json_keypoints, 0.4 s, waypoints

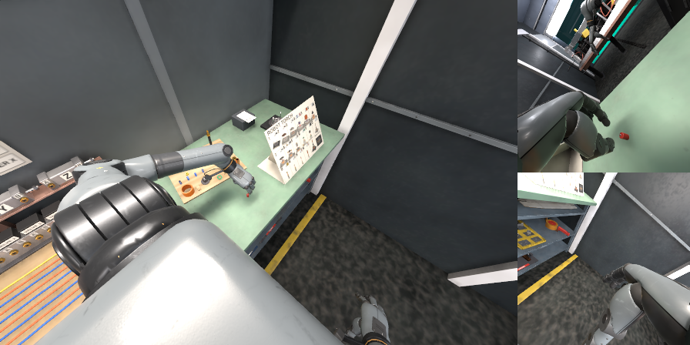R 293 -197 834, 1 1 -100, 100 0 1, 96, tips 17 -13 122, 29 106 123, 6 107 125, -18 107 121. L 412 375 867, 26 -4 -96, -9 99 -7, 10, tips 17 -28 123, 25 -65 125, 6 -44 75, -13 -40 67. Base. Head 40 52. Camera 108 49 1548, 48 40 -78, 64 -77 0
{"right": {"points": [292.5, -198.0, 954.1, 235.4, -197.1, 833.7, 351.4, -197.1, 834.6], "thumb": [16.8, -12.8, 121.9], "index": [29.1, 106.0, 123.5], "middle": [5.6, 107.0, 124.6], "ring": [-18.0, 106.8, 121.1]}, "left": {"points": [381.0, 380.3, 982.9, 410.9, 390.0, 866.2, 413.5, 360.2, 868.2], "thumb": [17.0, -27.9, 123.4], "index": [25.1, -64.6, 124.9], "middle": [5.6, -44.0, 74.7], "ring": [-13.1, -40.3, 66.6]}, "base": [0.0, 0.0, 0.000], "head": [0.698, 0.900]}

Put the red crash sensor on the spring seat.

{"right": {"points": [292.3, -198.0, 954.2, 235.2, -197.1, 833.7, 351.2, -197.0, 834.6], "thumb": [16.8, -12.7, 121.9], "index": [29.1, 105.9, 123.5]}, "left": {"points": [381.3, 380.4, 980.7, 411.3, 390.5, 864.0, 414.0, 359.7, 866.1], "thumb": [17.0, -26.9, 123.4], "index": [25.1, -65.6, 124.9], "middle": [5.6, -44.0, 75.7], "ring": [-13.1, -40.3, 67.6]}, "base": [-0.1, 0.0, 0.000]}
